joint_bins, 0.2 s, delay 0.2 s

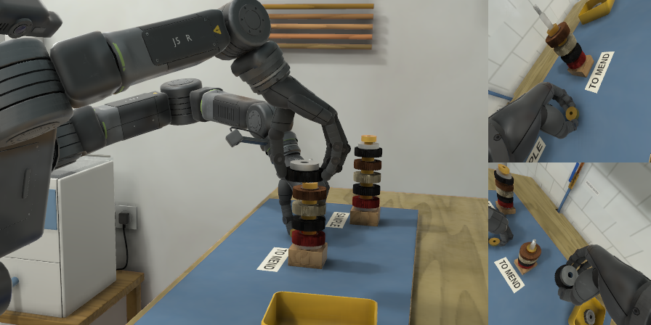R joints 126 17 -92 73 94 -70 37, 605 7 1060, -3 6 -100, 92 40 0, 47, tips 15 15 124, 22 78 125, 4 77 125, -12 72 122, -28 74 109. L joints 123 60 -111 102 98 -50 4, 555 246 896, 0 0 -100, -81 59 0, 21, tips 14 -28 124, 23 -64 125, 6 -64 125, -10 -43 56, -22 -42 51. Torso joints 171. Camera 766 -897 1233, -26 95 -18, 96 27 1

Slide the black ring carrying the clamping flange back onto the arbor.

133 103 124 104 133 129 130 87 128 128 128 128 128 128 128 128 128 128 128 128 128 128 128 127 128 127 128 128 129 128 15 128 128 128 128 128 128 128 128 128 128 128 128 128 128 128 129
